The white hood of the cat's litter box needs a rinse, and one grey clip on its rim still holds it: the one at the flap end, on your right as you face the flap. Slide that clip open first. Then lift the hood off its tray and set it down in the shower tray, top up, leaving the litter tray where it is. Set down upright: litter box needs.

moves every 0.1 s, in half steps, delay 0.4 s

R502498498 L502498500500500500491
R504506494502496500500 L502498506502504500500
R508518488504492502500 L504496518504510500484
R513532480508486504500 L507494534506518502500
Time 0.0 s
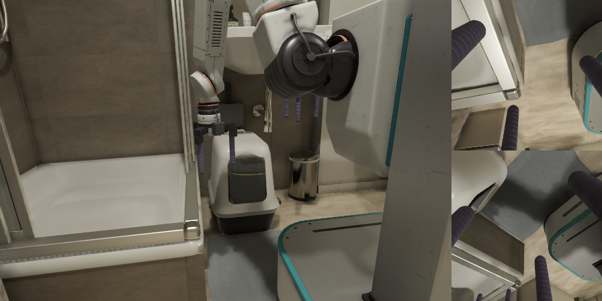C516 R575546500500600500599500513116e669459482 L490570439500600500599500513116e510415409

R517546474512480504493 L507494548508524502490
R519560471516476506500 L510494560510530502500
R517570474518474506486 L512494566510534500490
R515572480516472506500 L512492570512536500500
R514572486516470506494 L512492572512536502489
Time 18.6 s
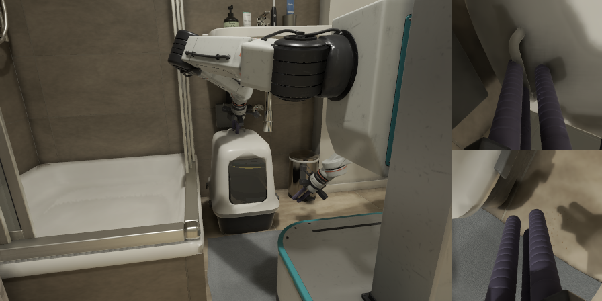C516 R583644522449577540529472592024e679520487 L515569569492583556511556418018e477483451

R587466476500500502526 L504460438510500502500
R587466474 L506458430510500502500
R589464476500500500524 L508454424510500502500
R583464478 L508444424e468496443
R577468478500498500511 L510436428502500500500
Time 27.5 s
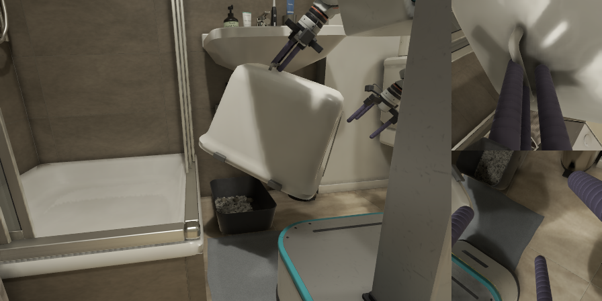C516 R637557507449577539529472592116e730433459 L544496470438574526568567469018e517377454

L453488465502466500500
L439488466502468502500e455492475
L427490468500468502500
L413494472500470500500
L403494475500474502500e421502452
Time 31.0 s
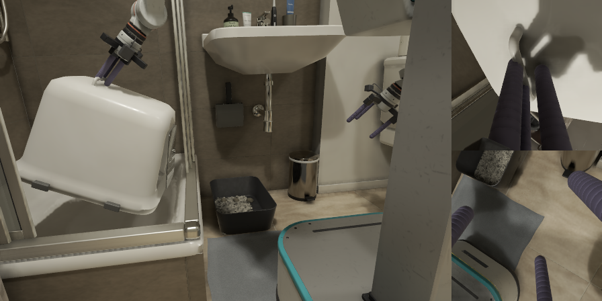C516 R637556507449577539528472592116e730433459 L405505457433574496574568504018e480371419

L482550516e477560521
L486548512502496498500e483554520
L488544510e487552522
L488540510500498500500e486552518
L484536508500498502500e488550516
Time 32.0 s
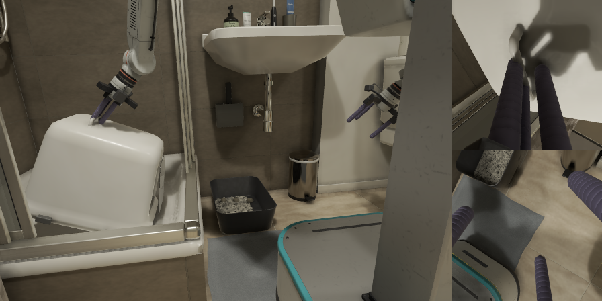C516 R637556507449577539528472592116e730433459 L389535468433573491573568509018e468404435

L446526489
L448528489500500500500e480564489
L452530491e486562488
L458528491e490560492
L464524493
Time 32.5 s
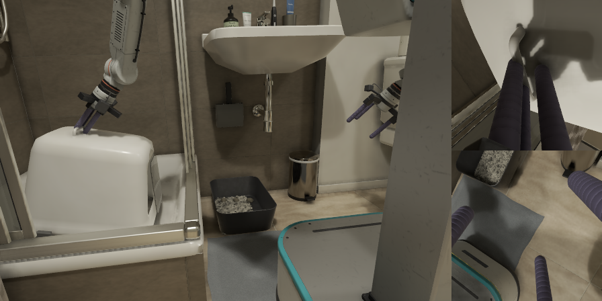C516 R637556507449577539528472592116e730433459 L374543466434575492574566509018e462416432

L470520493
L474518495
L480516497
L486512496
L494504496
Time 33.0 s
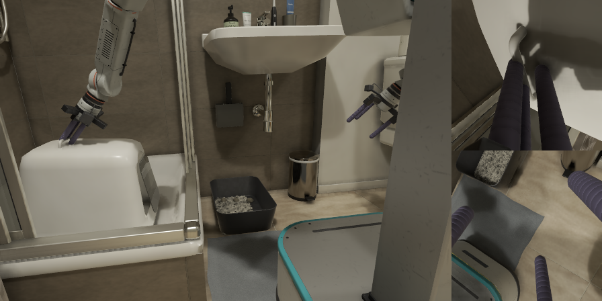C516 R637556507449577539528472592116e730433459 L362552465435576491575565509018e458432429

L500500498502500500500
hold
L502500500
L502502500500500500532
hold
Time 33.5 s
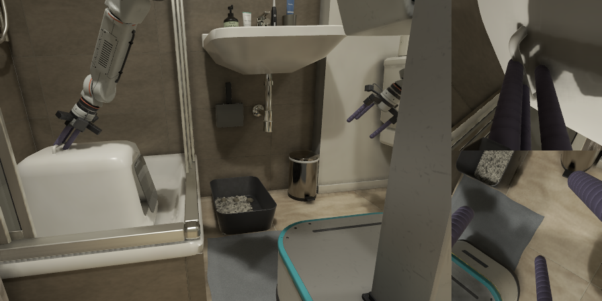C516 R637556506449577539529472592116e730433459 L357556464435575491575566509018e458441428

hold
hold
L504510500
R500498500
L506506500
L510490500
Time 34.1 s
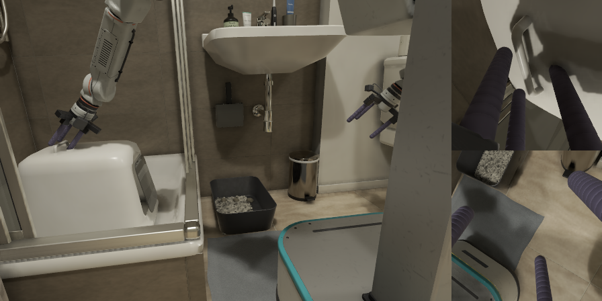C516 R637556506449577539528472592116e730433459 L357555464434575491574567510049e458441428

L518470502500500498503
L520452499
L524444501500500500520
L530442501e504436504
L532438503500500500524e518428518
L538426503e533418533
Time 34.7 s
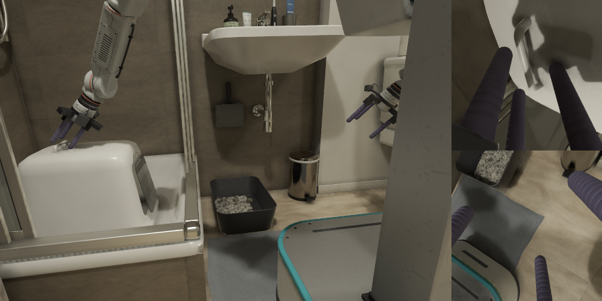C516 R637556507449577539529472592116e730433459 L359551465435575492575566509052e458436428

L544414505500498500523e539408527
L542414503
L538426501498498500508
L528446501
L520464501
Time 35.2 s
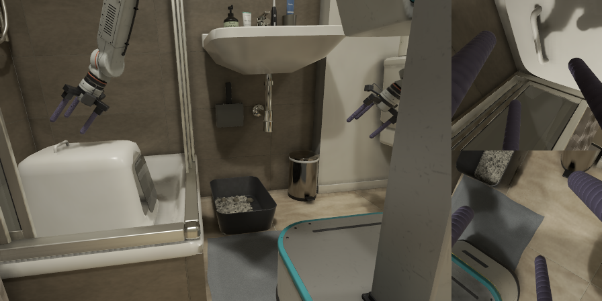C516 R637556507449577539528472592116e730433459 L368534466435575492575566509098e462415431

L512480500
hold
hold
hold
hold
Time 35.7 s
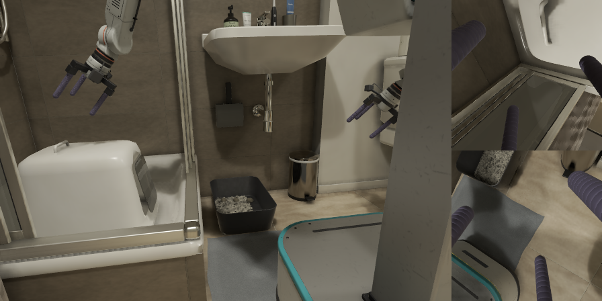C516 R637556507449577539528472592116e730433459 L376518466434575492574566510116e469397432

hold
L504496498
hold
L502496500
hold
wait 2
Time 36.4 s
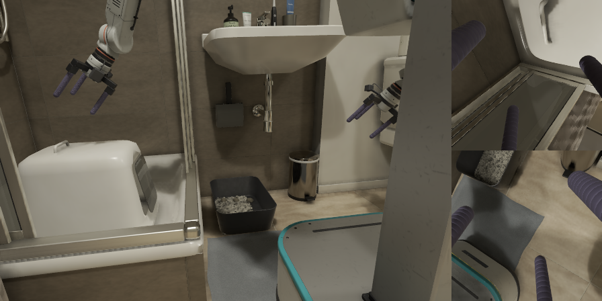C516 R637556507449577539529472592116e730433459 L376518466435575491575566510116e469396432

hold
hold
hold
hold
hold
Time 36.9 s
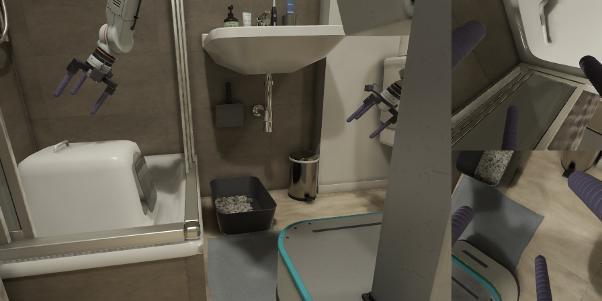C516 R637556507449577539528472592116e730433459 L376518466435575491575566510116e469396432

hold
hold
hold
hold
hold
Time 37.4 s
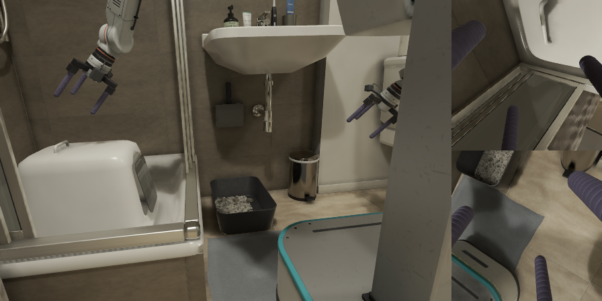C516 R637556507449577539528472592116e730433459 L376518466435575491575566510116e469396432

done
